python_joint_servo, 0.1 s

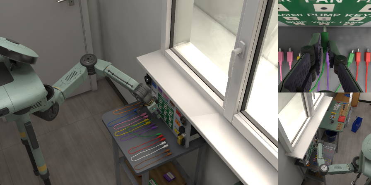R joints -28 99 91 103 -75 -79 -73, 787 -213 854, 41 -3 -91, -8 -100 0, 11. Torso joints 617. Base. Camera -63 -1390 2361, 39 63 -68, 84 -54 -1
arm.servo_j([-0.482, 1.725, 1.588, 1.795, -1.307, -1.383, -1.281])
arm.gripper.move(0.011)
torso.move(0.617)
base.move(0.000, 0.000, 0.000)

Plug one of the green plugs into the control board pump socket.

arm.servo_j([-0.480, 1.721, 1.590, 1.782, -1.306, -1.380, -1.271])
arm.gripper.move(0.000)
